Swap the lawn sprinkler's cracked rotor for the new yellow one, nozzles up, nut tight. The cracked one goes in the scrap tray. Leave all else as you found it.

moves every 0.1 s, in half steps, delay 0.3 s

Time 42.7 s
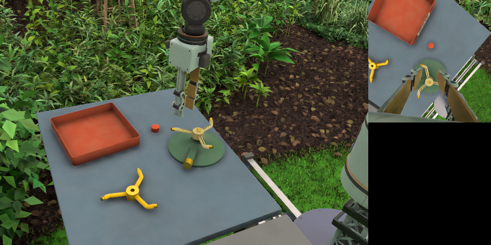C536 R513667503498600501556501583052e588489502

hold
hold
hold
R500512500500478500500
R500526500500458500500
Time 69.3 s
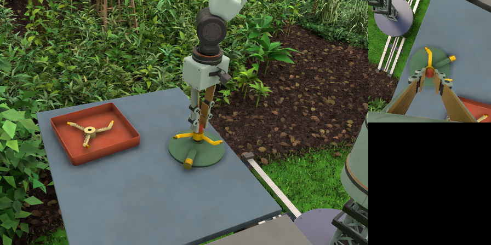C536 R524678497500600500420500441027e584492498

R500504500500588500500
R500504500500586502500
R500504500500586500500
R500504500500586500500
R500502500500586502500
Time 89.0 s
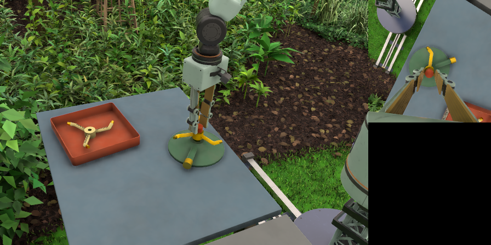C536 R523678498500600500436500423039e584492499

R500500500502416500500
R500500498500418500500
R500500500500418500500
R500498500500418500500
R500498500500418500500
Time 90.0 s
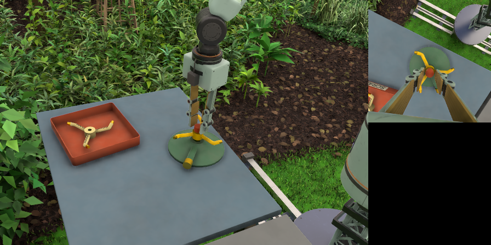C536 R523678498500600500574500433039e584492498

R500500500500418500500
R500500500500418500500
R500500500500418500500
R500500500500418500500
R500500500500418500500
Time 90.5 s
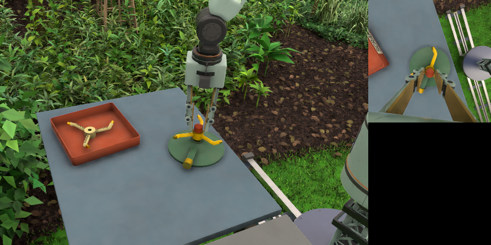C536 R523678497500600500600500502039e584492499

R500498500500418500500
R500498500500418500500
R500500500500418500500
R500500500500418500500
R500500500500432500500
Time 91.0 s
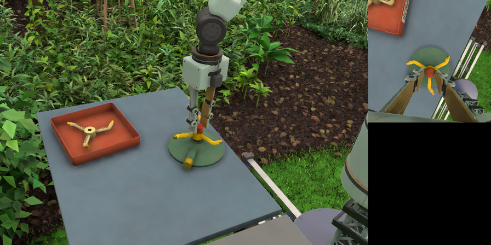C536 R524678497500600500571500570039e584492499

R500500500500464500500
hold
hold
R500500500500500500487
hold
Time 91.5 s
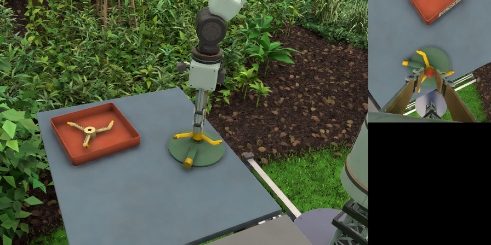C536 R524678497500600500518500598039e584492498

hold
hold
hold
hold
hold
hold
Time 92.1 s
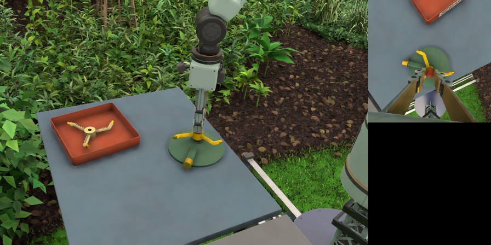C536 R524678498500600500518500598028e584492499

R498500500500534502500
R498500500500568502500
R498500500500584500500
R498500498500586500500
R498500498500586500500
R498500498500584502500
R498500500500584500500
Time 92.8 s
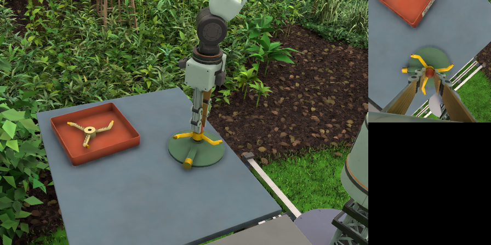C536 R524678498500600500553500585028e584492498

R498500500500586500500
R498500498500586500500
R498500498500584502500
R498500498500584500500
R498500498500584500500
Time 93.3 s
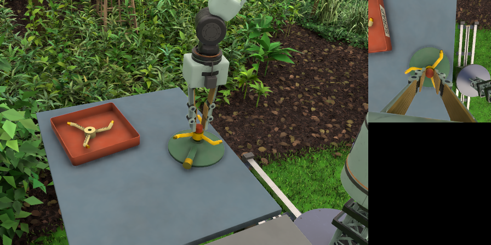C536 R524678498501600500597499523028e584492498

R498500498500584502500
R498500498500584502500
R498500500498584500500
R498500500500584502500
R498500498500584502500
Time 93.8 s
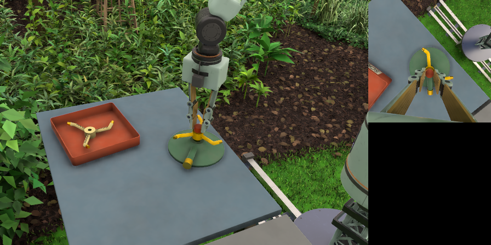C536 R524678498500600501586500449028e584492498

R498502498500584500500
R498502500500584500500
R498504500500584502500
R498504500500586502500
R498506500500584500500
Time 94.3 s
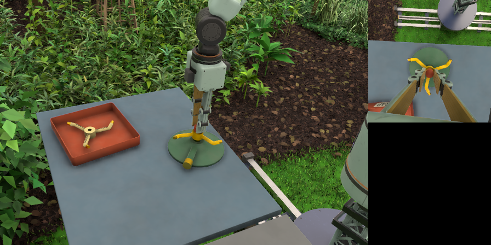C536 R524678498501600500527500404028e584492498

R498506500500584500500
R498508500500584500500
R498508500500584500500
R498510500500586500500
R498510500500586502500
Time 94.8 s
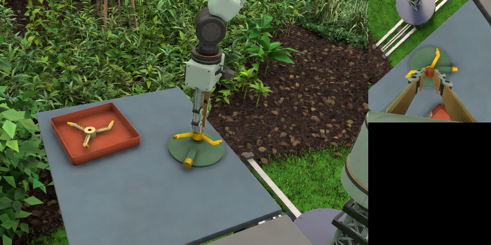C536 R524678498501600500454500411028e584492498

R500510500500586500500
R500510498500588500500
R500510498500590500500
R498510498500590500500
R500510498500588502500
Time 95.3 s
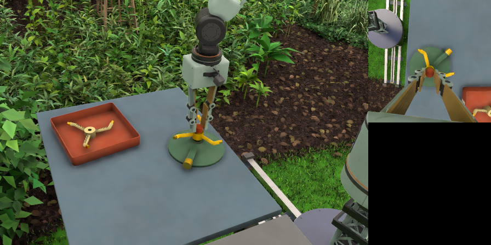C536 R523678498500600500406500467029e584492499

R498510500498588502500
R498508500498588500500
R498508500500586500490
R498508500500558500500
R498508500500526500500
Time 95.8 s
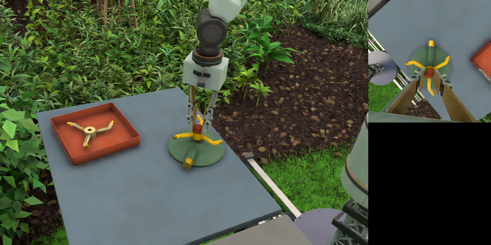C536 R524679497500600500409500541029e584493498

hold
hold
hold
R500506500500508500500
R500506500500536500500
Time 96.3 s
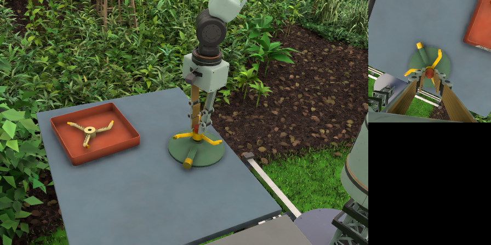C536 R523679497500600500432500573027e584493498

R500506500500568500500
R500506500500572500500
R500506500500544500500
R500506502500518500490
hold
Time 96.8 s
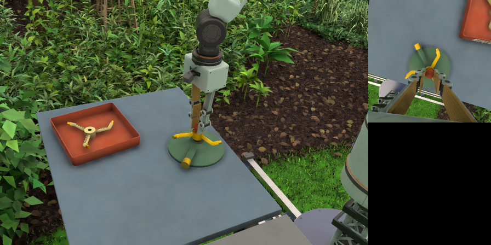C536 R523679497500600500448500586027e584493498

hold
hold
hold
R502506500500506500500
hold
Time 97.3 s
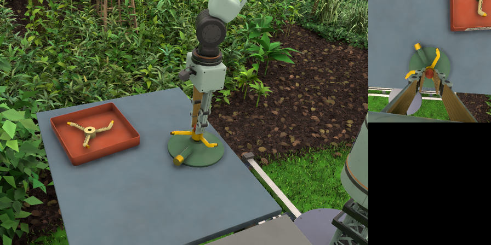C536 R523679497500600500463500593027e584493498

hold
R502504502500506500510
R502502502500506500518
hold
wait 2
R500496500
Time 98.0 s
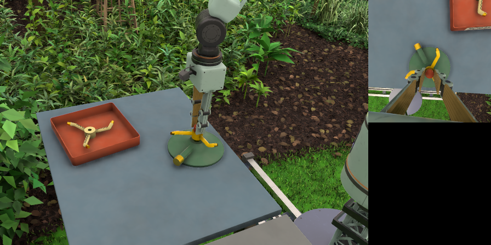C536 R523679498500600500464500593030e584493499

R500476500
R500452500500500500524
R500426500
R500412500
R500408500
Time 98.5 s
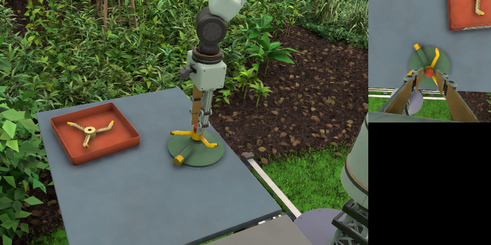C536 R523676498500600500466500594045e585492499

R500414500
R500432500
R500452500
R500474500
hold
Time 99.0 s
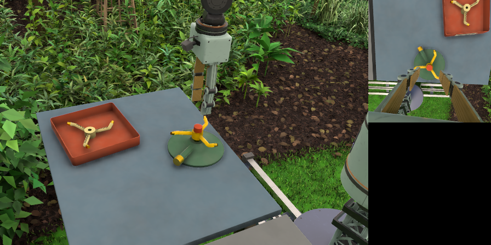C536 R523656498499600500466500594069e599480499

hold
hold
hold
R498524500500472500473
R498548498500442500500
R500566498500428500500
